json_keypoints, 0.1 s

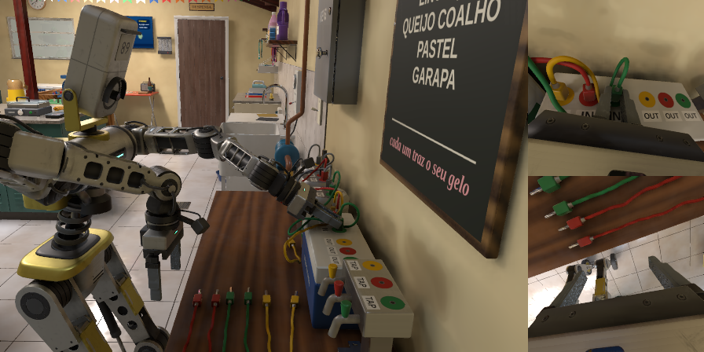R 344 -290 101, 0 0 -100, 0 -100 0, 110. L 702 -92 173, 87 -7 -49, -8 -100 0, 17. Base. Camera 619 -1019 553, -10 95 -28, 99 11 2
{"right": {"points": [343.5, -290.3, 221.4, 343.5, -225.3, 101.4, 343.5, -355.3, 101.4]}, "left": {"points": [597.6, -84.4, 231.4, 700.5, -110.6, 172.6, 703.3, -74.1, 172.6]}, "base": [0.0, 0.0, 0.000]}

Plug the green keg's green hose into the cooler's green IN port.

{"right": {"points": [343.8, -290.4, 221.9, 343.8, -225.4, 101.9, 343.8, -355.4, 101.9]}, "left": {"points": [597.5, -84.3, 234.5, 702.0, -102.6, 177.5, 703.5, -82.6, 177.4]}, "base": [-0.1, 0.0, 0.000]}
